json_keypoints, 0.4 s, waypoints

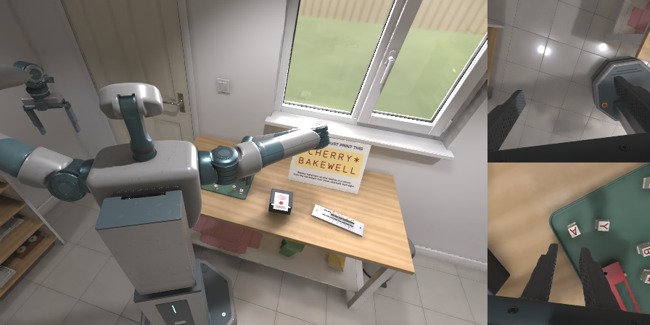R 383 -390 101, 0 0 -100, 88 47 -1, 32. L 475 440 456, 0 0 -100, 0 -100 0, 128. Base. Camera -543 -174 1112, 72 -16 -67, -18 -98 4
{"right": {"points": [383.8, -389.4, 221.4, 360.5, -401.9, 101.5, 406.1, -377.6, 101.3]}, "left": {"points": [475.3, 439.6, 576.5, 475.2, 365.6, 456.4, 475.0, 513.6, 456.5]}, "base": [0.0, 0.0, 0.000]}

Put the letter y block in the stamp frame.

{"right": {"points": [414.2, -329.4, 184.4, 392.9, -343.6, 64.4, 436.0, -315.0, 64.5]}, "left": {"points": [475.0, 440.1, 576.4, 474.9, 366.0, 456.5, 474.8, 514.0, 456.3]}, "base": [0.0, 0.0, 0.001]}
